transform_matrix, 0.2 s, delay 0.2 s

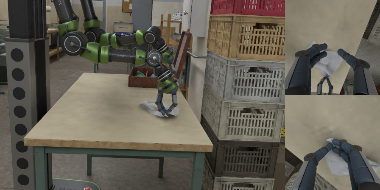R 592 -186 885, 0 4 -100, -96 29 1, 0, tips 0 -7 147, 12 8 147, -12 5 147. L 568 81 976, 0 0 -100, 99 15 0, 26, tips 0 22 145, 12 -21 147, -12 -21 147. Base. Camera 593 -1505 1286, -8 97 -25, 99 9 5
right matrix: -0.290 -0.957 0.002 0.592 -0.956 0.290 0.044 -0.186 -0.043 0.011 -0.999 0.885; gripper: 0.000; thumb: 0.000 -0.007 0.147; index: 0.012 0.008 0.147; middle: -0.012 0.005 0.147
left matrix: -0.151 0.989 -0.003 0.568 0.989 0.151 0.003 0.081 0.004 -0.002 -1.000 0.976; gripper: 0.026; thumb: 0.000 0.022 0.145; index: 0.012 -0.021 0.147; middle: -0.012 -0.021 0.147
base: 0.000 0.000 0.000

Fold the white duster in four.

right matrix: -0.291 -0.957 0.002 0.592 -0.950 0.289 0.115 -0.186 -0.111 0.031 -0.993 0.885; thumb: 0.000 0.011 0.138; index: 0.012 -0.006 0.141; middle: -0.012 -0.006 0.142
left matrix: 0.035 0.999 0.005 0.610 0.999 -0.036 0.004 0.003 0.004 0.005 -1.000 0.945; gripper: 0.027; thumb: 0.000 0.023 0.145
